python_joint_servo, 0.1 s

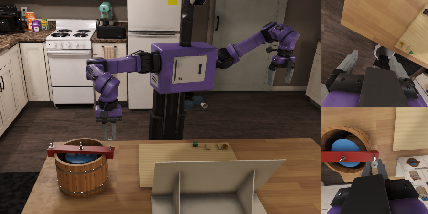R joints 101 70 85 71 53 119 -29, 525 -498 1100, 0 0 -100, 20 98 0, 21. L joints 151 48 45 96 -17 -115 71, 482 329 1222, 0 0 -100, 0 -100 0, 94. Torso joints 814. Base. Camera 1543 -710 1695, -84 35 -41, 37 93 3
right.servo_j([1.767, 1.230, 1.483, 1.236, 0.925, 2.078, -0.499])
right.gripper.move(0.021)
left.servo_j([2.634, 0.836, 0.780, 1.673, -0.292, -2.008, 1.241])
left.gripper.move(0.094)
torso.move(0.814)
base.move(0.000, 0.000, 0.000)

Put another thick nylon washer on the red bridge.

right.servo_j([1.717, 1.233, 1.488, 1.240, 0.960, 2.010, -0.463])
right.gripper.move(0.015)
left.servo_j([2.633, 0.835, 0.781, 1.673, -0.292, -2.006, 1.241])
